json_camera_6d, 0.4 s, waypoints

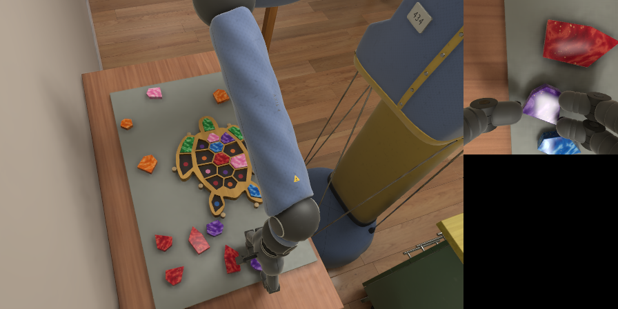R 78 298 914, -8 51 86, -28 -84 47, 35, tips 0 -30 159, 15 27 160, -15 28 160. Camera 1813, 8 -53 -84
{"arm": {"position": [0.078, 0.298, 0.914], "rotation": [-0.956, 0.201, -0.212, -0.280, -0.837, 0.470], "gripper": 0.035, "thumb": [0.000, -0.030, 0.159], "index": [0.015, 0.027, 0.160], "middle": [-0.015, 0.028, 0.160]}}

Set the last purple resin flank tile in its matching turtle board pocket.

{"arm": {"position": [0.059, 0.241, 0.910], "rotation": [-0.992, -0.123, -0.014, 0.098, -0.852, 0.515], "gripper": 0.020, "thumb": [0.000, -0.027, 0.157], "index": [0.015, 0.024, 0.160], "middle": [-0.015, 0.025, 0.159]}}
